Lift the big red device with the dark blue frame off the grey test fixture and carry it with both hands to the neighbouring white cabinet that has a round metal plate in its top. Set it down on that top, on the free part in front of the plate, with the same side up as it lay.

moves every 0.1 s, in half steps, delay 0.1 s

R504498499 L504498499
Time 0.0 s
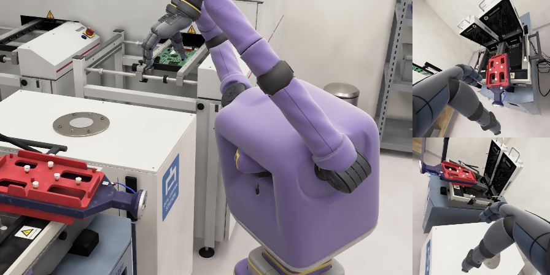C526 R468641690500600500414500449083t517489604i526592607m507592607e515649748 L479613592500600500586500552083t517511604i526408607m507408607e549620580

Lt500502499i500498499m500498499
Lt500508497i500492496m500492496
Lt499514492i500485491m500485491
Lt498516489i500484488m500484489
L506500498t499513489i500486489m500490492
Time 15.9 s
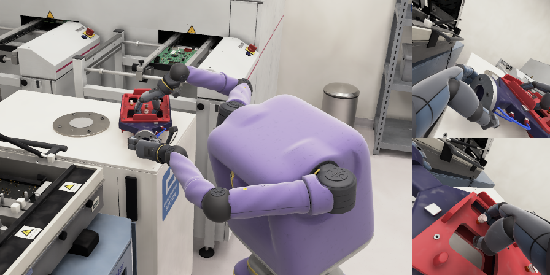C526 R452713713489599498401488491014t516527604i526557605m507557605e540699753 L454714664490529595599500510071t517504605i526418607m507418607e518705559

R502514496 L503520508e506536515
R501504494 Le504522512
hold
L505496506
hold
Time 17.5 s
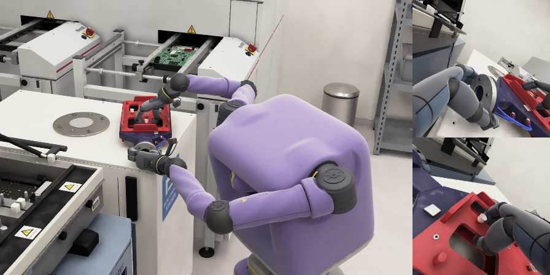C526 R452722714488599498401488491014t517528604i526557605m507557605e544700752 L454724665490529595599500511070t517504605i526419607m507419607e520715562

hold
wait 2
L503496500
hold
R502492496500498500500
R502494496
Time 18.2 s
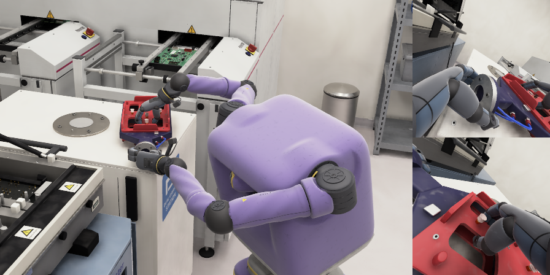C526 R452721714489599498401488491014t517528604i526557605m507557605e544700752 L454724665491529595599499510070t517504605i526419607m507419607e520715561

R500504497500498500500t503522491i500482491m500490496 Lt502476502i500522498m500511500
R500504497t501507498i500494498m500497499 Lt501493501i500506500m500503500
Rt500499500i500502500m500502500 Lt500501500i500499500m500499500
Rt500497500i500504500m500504500 Lt500503500i500497500m500497500
Rt500495500i500505500m500505500 Lt501504500i500495500m500495500
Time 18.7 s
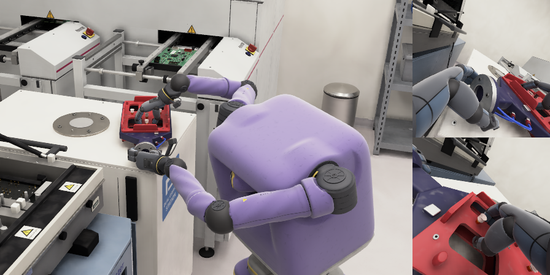C526 R452722713488599498401487491017t517526604i526558605m507558605e544700752 L454724664490529595599499510073t516506605i526418607m507418607e520715561

Rt500480502i500518501m500519501 Lt501512495i500481494m500483495
Rt500475501i500516501m500515501 Lt499514492i500479492m500484494
Rt500477501i500511501 Lt500512492i500486494
Rt500492500 Lt500504497i500496498
Rt500501500 Lt502499501
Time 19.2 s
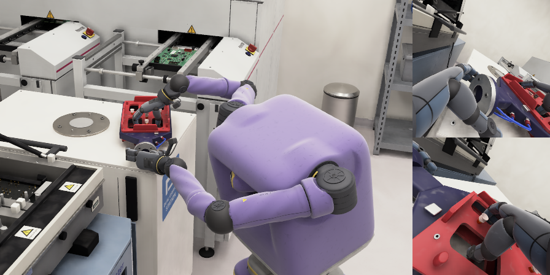C526 R452722713488599498401488490057t517503605i526575606m507575606e543700752 L454724665490529595599499510083t516522598i526399601m507399601e520715562

Lt502498502
Lt502498501
R502494499 L502494496t499499500
R504484499 L503486488t499499500
R507472500 L507474475
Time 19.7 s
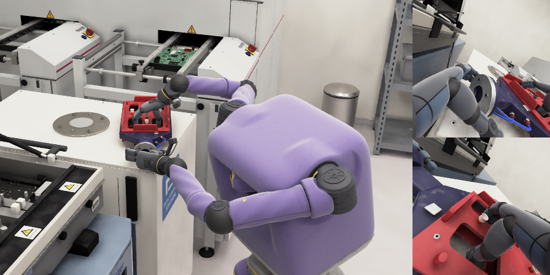C526 R451722713489599498401488490056t517504605i526576606m507576606e543700752 L454724665490529595599499510083t518521599i526398601m507398601e520715561

R508458501 L510458466
R510446500t500494500i500507500m500507500 L513444463t500504498i500496497m500496497
R512436499t500490500i500511500m500511500e481490504 L516430468t500504497
R516430498e475490503 L519422471
R518426497 L521418475i500499499m500499499
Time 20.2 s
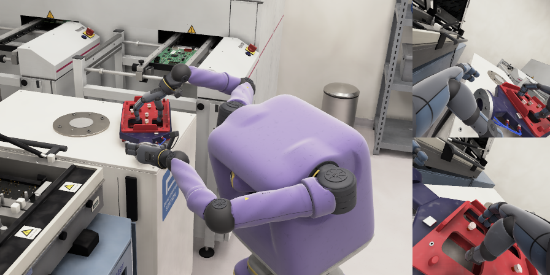C526 R453710713488599498401488490067t517499606i526581607m507581607e541697753 L456712656490529595599500511083t517523598i526396599m507396599e519706552

R519424496 L521424478
R518430494 L517442483
R515438497 L511462487
R513452498 L506480495t501501500
R510468497 L503492498
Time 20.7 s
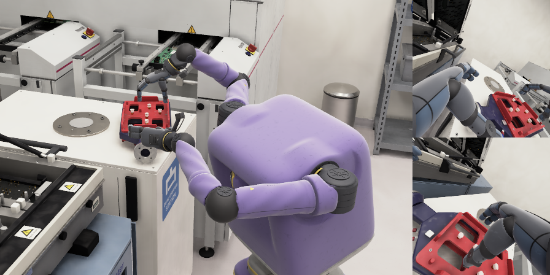C526 R457692712488599498401488490077t517494605i526586607m507586607e536692754 L460695651490529595599499511083t516523597i526395598m507395598e520694545

R506482498
hold
hold
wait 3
R502498499 L503496498
hold
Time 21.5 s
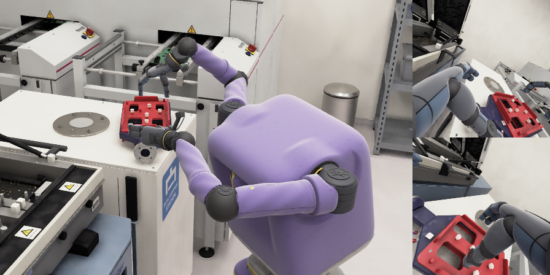C526 R458687712488599498401488490077t517494605i526586607m507586607e534690754 L460694651490529595599499511083t517524596i526395598m507395598e520693545

hold
R502496499
hold
L504498499
hold
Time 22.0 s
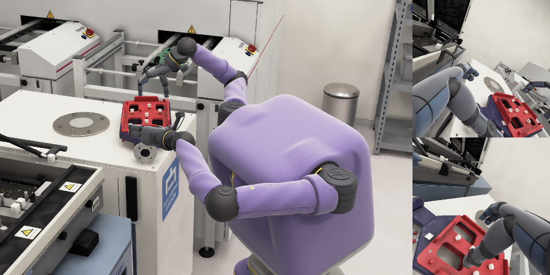C526 R458688712488599498401488490077t517494605i526586607m507586607e534690754 L460694651490529595599499511083t517524596i526395598m507395598e520693545

hold
hold
hold
hold
hold
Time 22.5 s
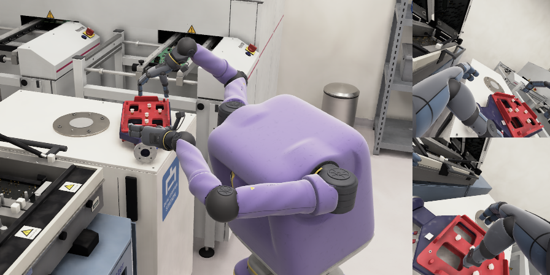C526 R458688712488599498401488490077t517494605i526586607m507586607e534690754 L460694651490529595599499511083t517524596i526395598m507395598e520693545

done
